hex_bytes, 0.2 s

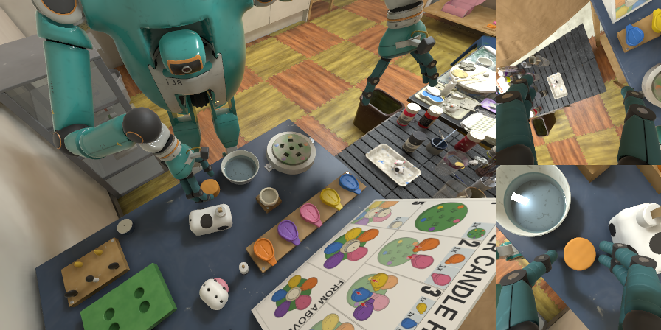R -129 535 298, 41 91 -9, -3 -8 -100, 62, tips 0 -41 145, 12 39 147, -12 39 147. L 353 362 458, 29 92 -26, -95 27 -14, 126, tips 0 75 145, 12 -74 147, -12 -74 147. Base. Camera 568, -3 83 56, 100 4 0

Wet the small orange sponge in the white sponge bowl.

7E07F8846800800800802800800800800800800800800800800800800800800800000800800800800800800800800800800800800
